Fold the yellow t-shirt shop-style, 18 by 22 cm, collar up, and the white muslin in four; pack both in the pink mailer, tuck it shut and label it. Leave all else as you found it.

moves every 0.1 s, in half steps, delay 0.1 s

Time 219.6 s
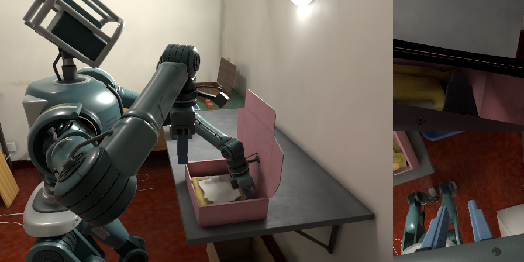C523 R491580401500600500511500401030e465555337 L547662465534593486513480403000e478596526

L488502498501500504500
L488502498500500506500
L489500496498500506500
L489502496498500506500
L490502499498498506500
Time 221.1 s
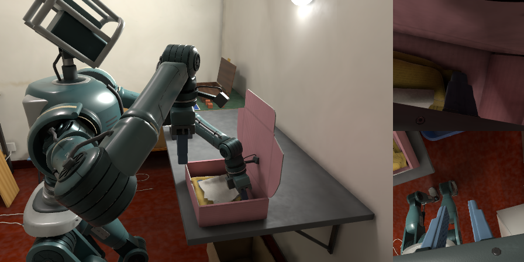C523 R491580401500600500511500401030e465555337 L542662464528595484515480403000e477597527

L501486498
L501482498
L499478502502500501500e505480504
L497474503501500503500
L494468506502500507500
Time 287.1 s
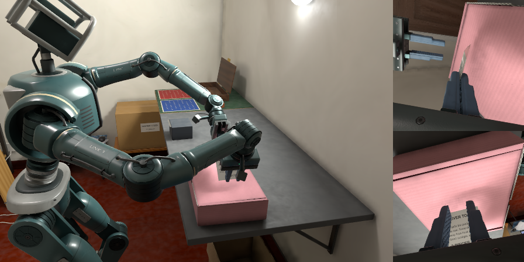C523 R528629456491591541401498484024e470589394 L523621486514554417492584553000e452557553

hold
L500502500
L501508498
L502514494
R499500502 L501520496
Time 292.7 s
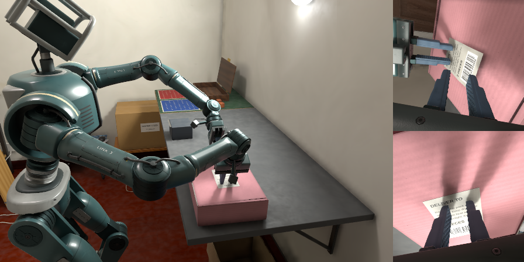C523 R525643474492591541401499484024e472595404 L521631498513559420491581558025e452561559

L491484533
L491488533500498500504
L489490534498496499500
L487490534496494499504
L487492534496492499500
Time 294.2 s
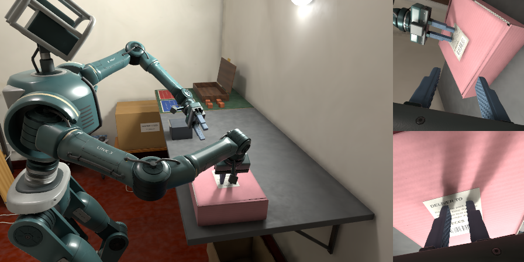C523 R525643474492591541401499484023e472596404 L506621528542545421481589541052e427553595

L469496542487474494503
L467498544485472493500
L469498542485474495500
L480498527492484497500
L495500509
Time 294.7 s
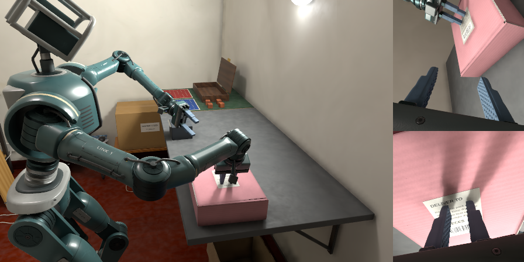C523 R525643474492591541401499484024e472596404 L497620539564532430479595524059e406566611

hold
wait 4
L502502501
hold
hold
R498502499
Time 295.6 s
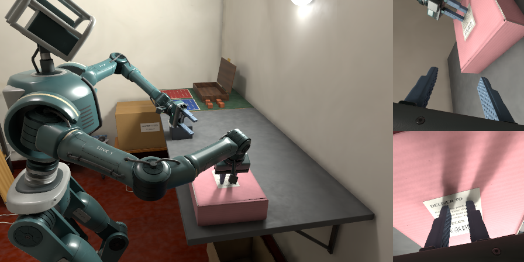C523 R525643474492591541401499484023e472596404 L496620541566531431479595523059e404567612

R499496502
R499490508
R500486519
R497490533 L500500500
R495498540
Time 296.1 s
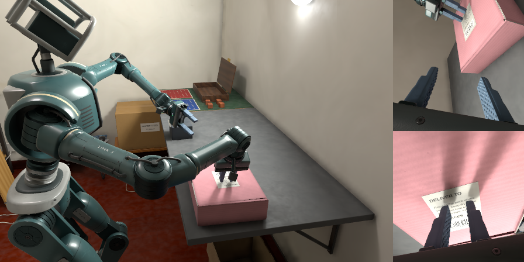C523 R525641476492591541401498484024e472595406 L496620541566531431479595523059e404567612

R494504536
R496508526
R498512512
R499512504
R500510500
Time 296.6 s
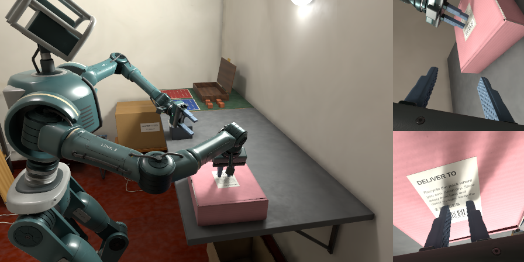C523 R524642484492591541401498484024e474595411 L496620541566531431479595523059e404567612

R500508500
hold
hold
R500502500
R499496502
R499488510
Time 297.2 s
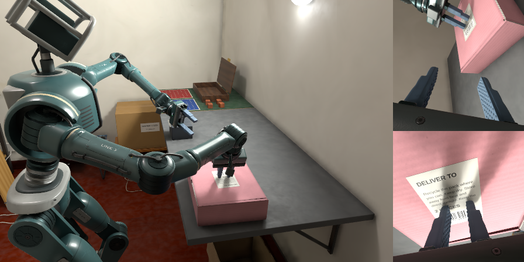C523 R524643484492591541401498484024e474596411 L496620541566531431479595523059e404567612

R497484520
R495490534 L500500500
R492498542
R494506536
R497510522
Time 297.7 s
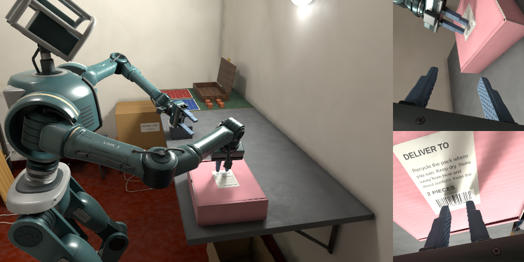C523 R523641492491591541401498484024e475595415 L496620541566531431479595523059e404567612

R499514510
R499514504
R499510502
R500508500
hold
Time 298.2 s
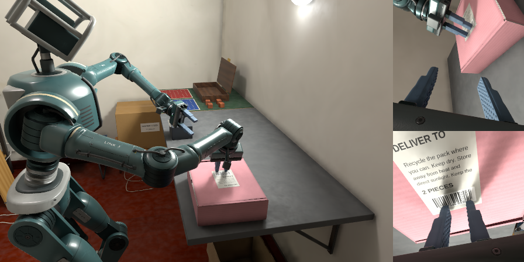C523 R522643494492591541401498484024e475596418 L496620540566531431479595523059e404567612

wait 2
R500500500
R501492498500500500503
R499480496
R499468489500500500506
R498462480
R495458471500500500505
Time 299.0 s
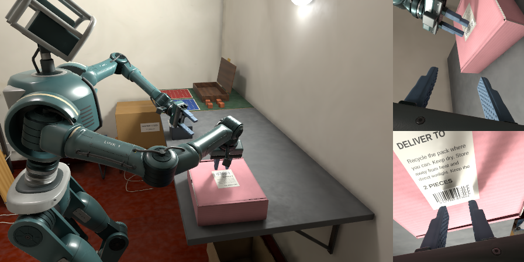C523 R522639493492591541401498484031e475594416 L496620541566531431479595523059e404567612

R493458464
R492462460500500500504
R490470459
R490474459502498501504
R490476459
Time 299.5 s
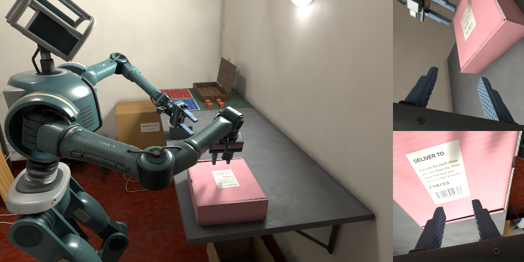C523 R520629483492591541401499484040e474590406 L496620541566531431479595523059e404567612

R489478458503498499505
R485478457504498495500
R485480455502498494504
R486480453504496495500
R484480453504494493504
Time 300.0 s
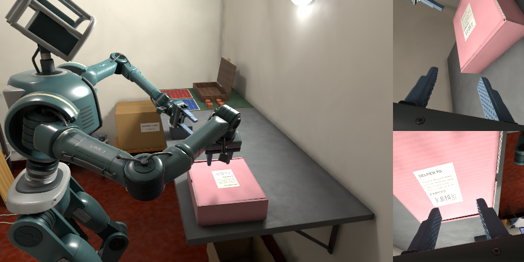C523 R517622471495590543402502483053e470589394 L496620541566531431479595523059e404567612

R481482449504496493500
R482484448507496492504
R482486448508494490500
R480488447508494490505
R477490442508494490500
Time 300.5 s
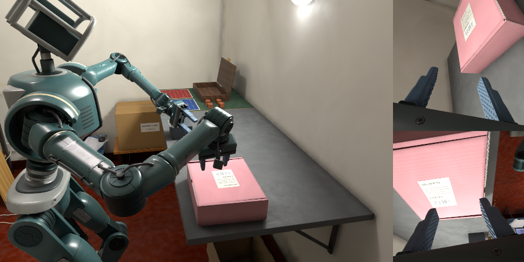C523 R512617457500588548403512478061e461588380 L496620541566531431479595523059e404567612

R475490441508494490504
R476492439508492488500
R479496442508492488500
R487498464504496493500
hold
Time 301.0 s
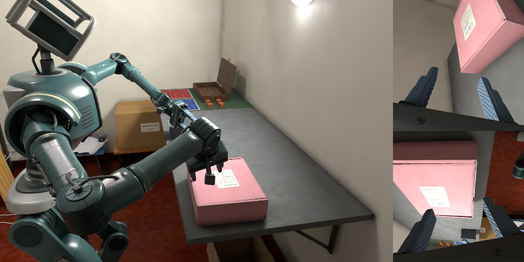C523 R506615441506583555407524474070e446585365 L496620541566531431479595523059e404567612

hold
hold
hold
hold
R500500500
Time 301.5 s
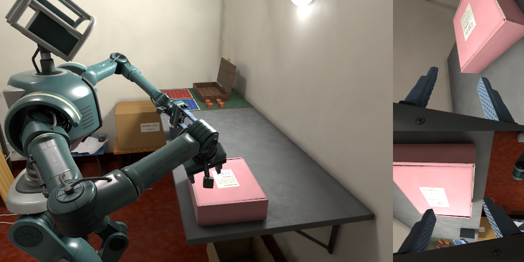C523 R505615439507583555407525473070e444585364 L496620541566531431479595523059e404567612

hold
hold
hold
hold
hold
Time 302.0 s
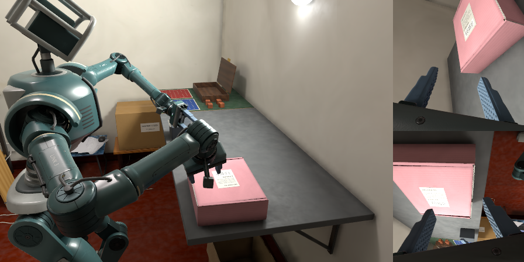C523 R505615439507583555407525473070e444585364 L496620541566531431479595523059e404567612

done
